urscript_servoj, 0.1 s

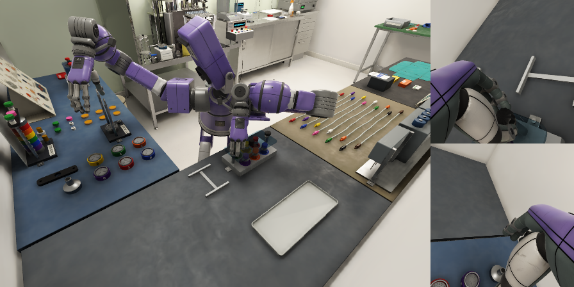R joints 54 118 23 90 -64 90 -169, 402 -418 307, 0 0 -100, 100 0 0, 96, tips 15 -12 123, 21 106 124, 4 106 125, -13 107 122. L joints 155 40 -82 142 88 -97 102, 384 70 96, 0 1 -100, -100 0 0, 19, tips 19 -30 124, 23 -64 125, 5 -63 124, -10 -40 61. Torso joints 250. Base. Camera 1034 27 672, -77 -4 -64, -6 100 1
servoj([0.9405, 2.0642, 0.4036, 1.5749, -1.1093, 1.5771, -2.9504]) # right
rq_move(0) # right
set_thumb([0.015, -0.012, 0.123]) # right
set_index([0.021, 0.106, 0.124]) # right
set_middle([0.004, 0.106, 0.125]) # right
set_ring([-0.013, 0.107, 0.122]) # right
servoj([2.7052, 0.6903, -1.4287, 2.4826, 1.5281, -1.6968, 1.7770]) # left
rq_move(205) # left
set_thumb([0.019, -0.030, 0.124]) # left
set_index([0.023, -0.064, 0.125]) # left
set_middle([0.005, -0.063, 0.124]) # left
set_ring([-0.010, -0.040, 0.061]) # left
set_torso([0.250])
set_base([0.000, 0.000, 0.0000])

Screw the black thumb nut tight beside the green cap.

servoj([0.9408, 2.0613, 0.4013, 1.5766, -1.1119, 1.5762, -2.9508]) # right
servoj([2.6595, 0.7932, -1.3957, 2.4967, 1.5049, -1.5545, 1.4802]) # left
rq_move(246) # left
set_thumb([0.017, -0.060, 0.112]) # left
set_index([0.021, -0.048, 0.119]) # left
set_middle([0.005, -0.050, 0.118]) # left
set_ring([-0.010, -0.040, 0.058]) # left
set_torso([0.251])
set_base([0.000, 0.000, -0.0001])
